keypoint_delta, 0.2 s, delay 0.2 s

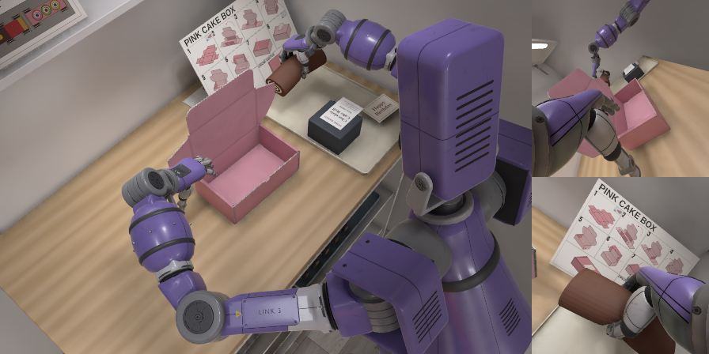R 65 1037 1176, 0 100 0, -74 0 67, 52, tips 16 13 125, 21 80 125, 4 79 125, -12 76 122. L -190 1012 717, 0 97 24, -60 19 -78, 96, tips 15 12 123, 21 -106 124, 4 -106 125, -12 -107 121. Base. Camera 1178, -2 80 60, 100 2 0

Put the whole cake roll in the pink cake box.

R508499491490500509510500491t499502500i500499500m500500500r500498500 L500500500503499503497501496t500500500i500500500m500499499r500500500
